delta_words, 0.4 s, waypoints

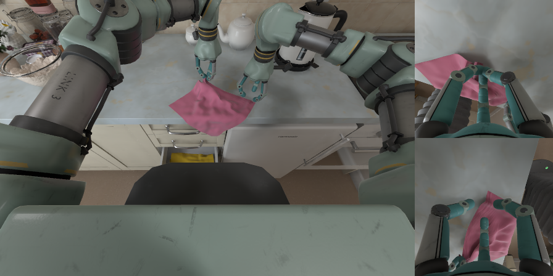R 172 432 448, 1 100 1, -52 2 -85, 40, tips 0 -28 146, 23 15 147, -24 15 147. L 2 413 528, 0 100 0, 51 0 86, 0, tips 0 3 147, 7 -3 147, -6 -5 146. Base. Head 0 60. Camera 1385, 0 87 50, 100 0 0

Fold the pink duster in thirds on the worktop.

R down 9 away 2 tipaway 1 ccw 1 close 1t500501500i500499500m500500500 L right 0 open 53t500467473i460522459m538524460 B500500500
